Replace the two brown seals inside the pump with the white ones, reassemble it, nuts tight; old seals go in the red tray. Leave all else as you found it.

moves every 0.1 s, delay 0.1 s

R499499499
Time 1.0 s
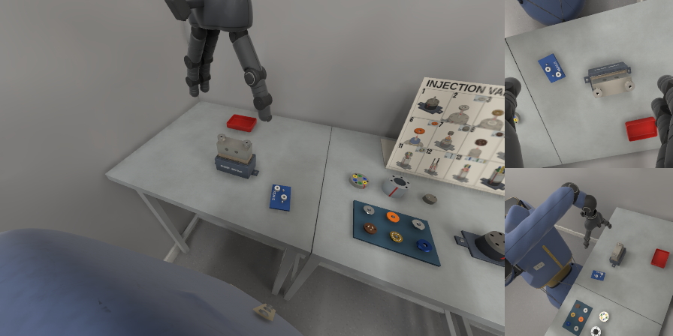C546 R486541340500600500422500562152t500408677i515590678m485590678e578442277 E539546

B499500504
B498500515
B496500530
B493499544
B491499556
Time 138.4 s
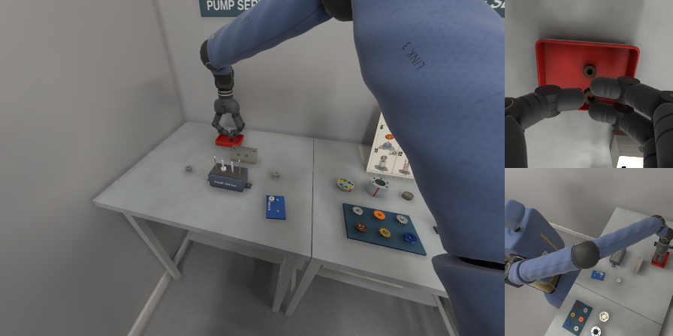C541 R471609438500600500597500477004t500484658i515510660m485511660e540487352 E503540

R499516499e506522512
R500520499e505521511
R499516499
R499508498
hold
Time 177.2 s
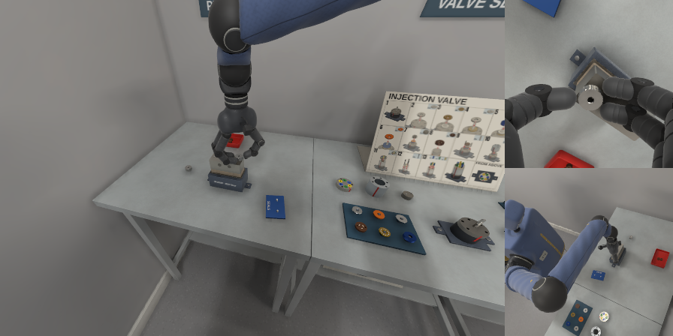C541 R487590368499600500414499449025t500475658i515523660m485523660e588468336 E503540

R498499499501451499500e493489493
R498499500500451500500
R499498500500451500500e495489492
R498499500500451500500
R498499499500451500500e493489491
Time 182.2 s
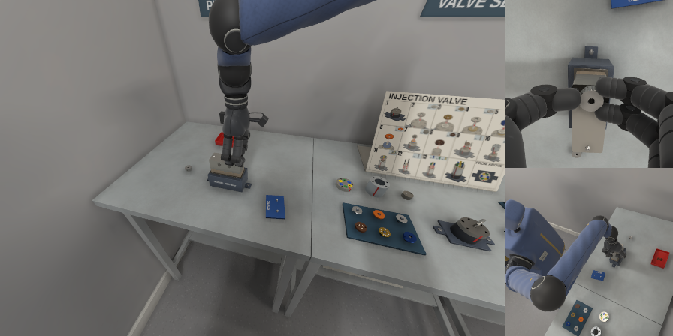C541 R487590368499600500456500410013t500481658i515516659m485518660e588469336 E503540

R499499498500547500500e501503502
R498499498500546500500
R498499498500547500500e504511507
R498499498500548500500
R498499498500549500500e504511508
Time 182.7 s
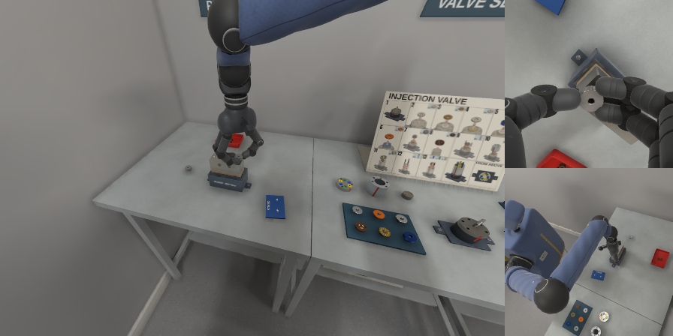C541 R487590367500600500403500476013t500481658i515516659m485518659e589472339 E503540

R498499498500549500500t500507497i500496498
R498499498500550500500e504512508
R498499499500549500500t500506497
R498499498500549500500e503512507
R498499499500549500500
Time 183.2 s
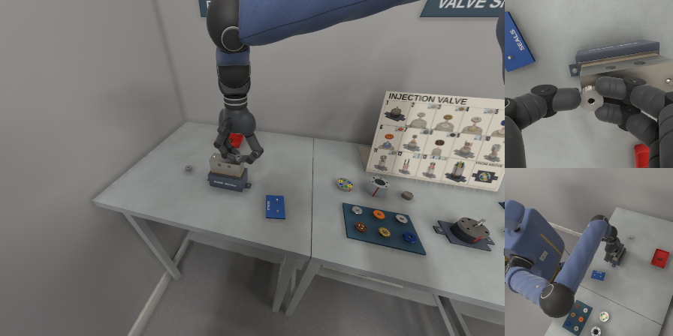C541 R487590367500600500421500561013t500481658i515516659m485517659e591478342 E503540

R498499499500546500500e502510506
R499499499500529500500
R499499499500511500500
R499499499500502500500i500497499m500495498
Rt500504498i500498499m500496498
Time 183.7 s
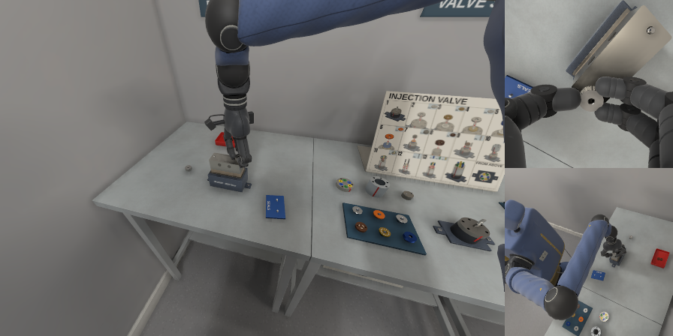C541 R487590367500600500463500593013t500481658i515516659m485518659e592480344 E503540

Rt500503499m500497499
R499499499500498500500t500501500i500499500m500499500e499496498
R499499499500496500500t500499500i500501500m500501500e497489494
R499499499500488500500t500498500i500502500m500502500e496484490
R499499499500479500500t500497500i500503500m500503500
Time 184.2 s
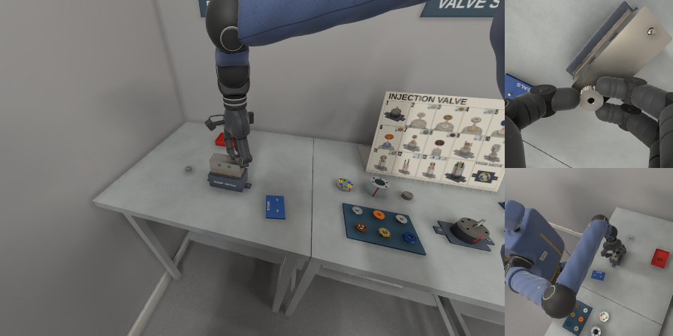C541 R487590367500600500456500590017t500479658i515517660m485519660e590476341 E503540

R500499499500466500500t500496500i500504500m500504500e498490493
R500499500500456500500
R500499500500451500500m500503499e497490493
R499499500500450500500i500503500m500501500
R499499500501451500500
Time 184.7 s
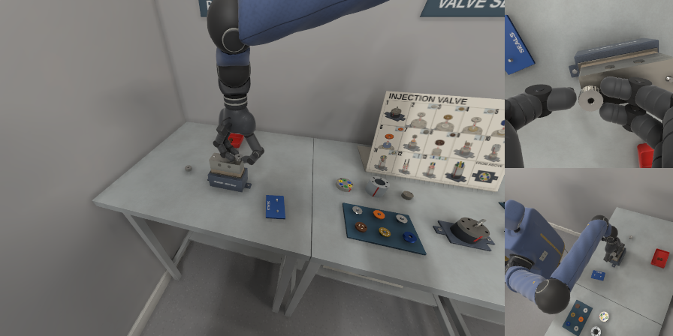C541 R487590367500600500406500533024t500475658i515522660m485523660e588470337 E503540

R499499500501453500500
R499499499500454500500
R499499500500454499500
R499499500500452499500
R498498500500451500500e496491494
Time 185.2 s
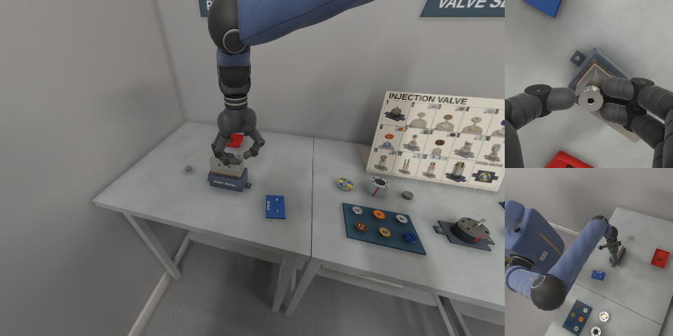C541 R487590367500600500414500449026t500475658i515523660m485523660e586466335 E503540

R498498500500450500500
R499499499500450500500e494489492
R498499499500450500500
R498499499500450500500e494489492
R498499500501450500500
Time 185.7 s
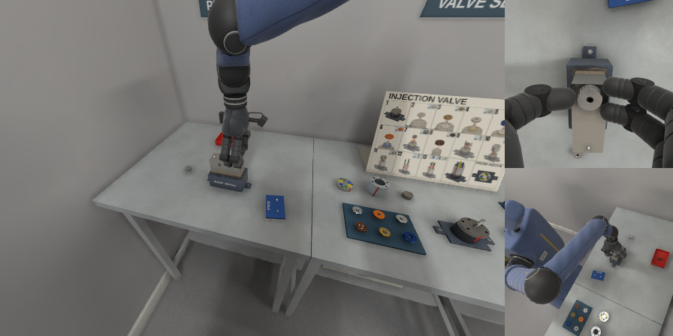C541 R487590368500600499489499401026t500475658i515523660m485523660e583460330 E503540

R498498499501450500500e492489491
R498499499500450500500
R498499499500450500500e491489490
R499499498500450500500
R498498498500450500500
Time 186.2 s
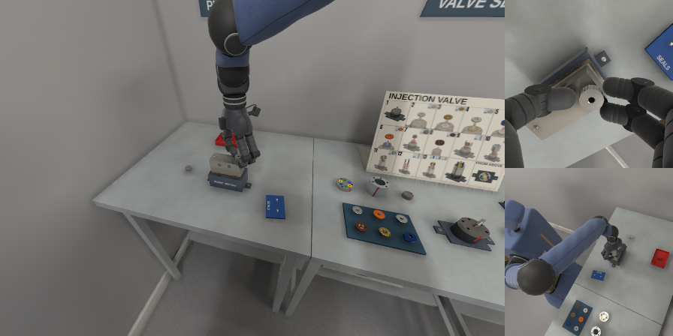C541 R487590368500600500573500432026t500475658i515523660m485523660e578453325 E503540

R498498498500451500500e490489490
R499499499500450500500
R499499498501450500500e489488489
R499499498500450500500
R499498498500450500500e489489489
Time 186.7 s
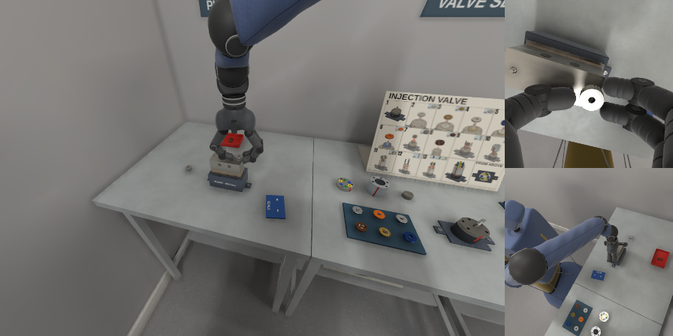C541 R486590367500600500599500517026t500475658i515523660m485523660e572447319 E503540

R499499498500450500500
R500499498500450500500e488490488
R500499499500450500500
R500498499500450500500
R500499499500450500500e486490489
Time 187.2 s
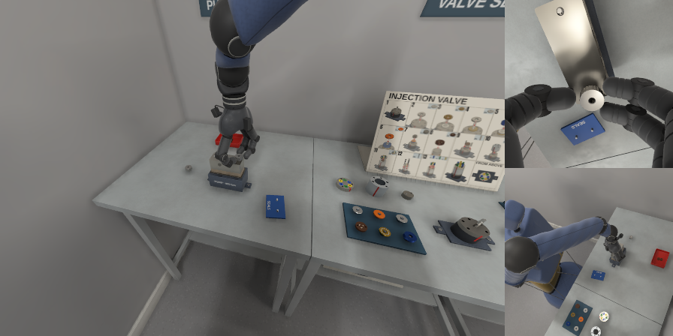C541 R487590367500600500554500584026t500475658i515523660m485523660e567442313 E503540

R500499499500450500500
R500498499500461500500
R499499498500481500500
hold
R499499499
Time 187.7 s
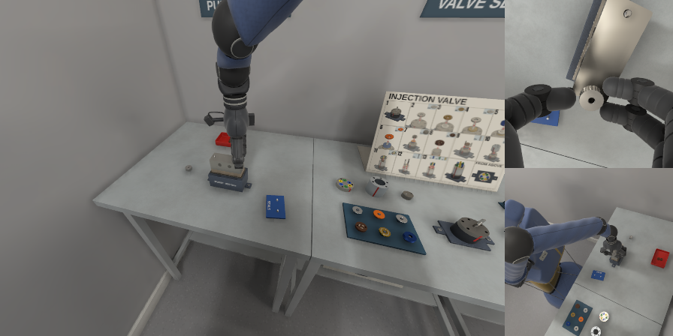C541 R487590367500600500494500600026t500475658i515523660m485523660e561438308 E503540

R499499499500500500500
hold
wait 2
R499499499501502500500t500505500i500496500m500496500
R499499499501505500500t500506500i500495500m500495500
R499499499500509500500m500495500
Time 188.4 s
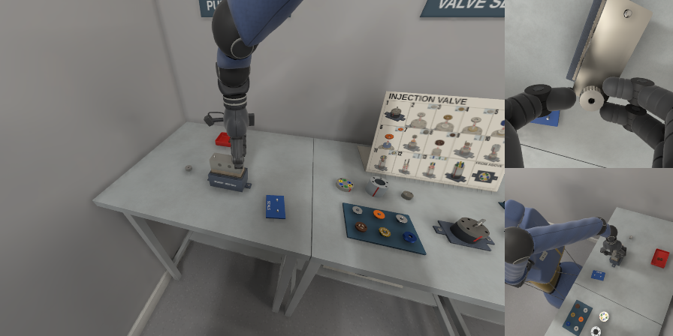C541 R487590367500600500495500600024t500476658i515523660m485523660e561438308 E503540

R499499500500514500500t500500501i500499500m500499500
R498499500500523500500t500505497i500495497m500495497e513510514
R498499499500533500500t500512493i500490495m500490495e521517521
R499500499500542500500t500518488i500486492m500485491
R499499500500548500500t500517489i500487493m500484491
